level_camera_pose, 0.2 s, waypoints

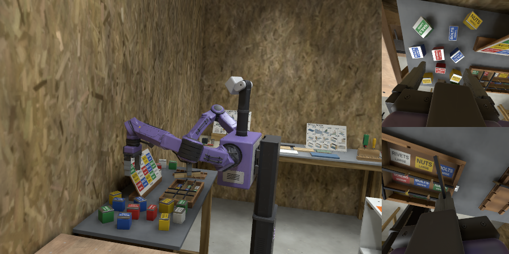R 18 594 1900, 3 100 2, -25 -1 97, 4. L -253 462 1480, 0 100 0, 28 0 96, 94. Base. Camera 682, 1 16 99, 100 -5 0
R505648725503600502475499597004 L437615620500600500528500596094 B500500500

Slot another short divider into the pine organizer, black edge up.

R503649705503600500509500600000
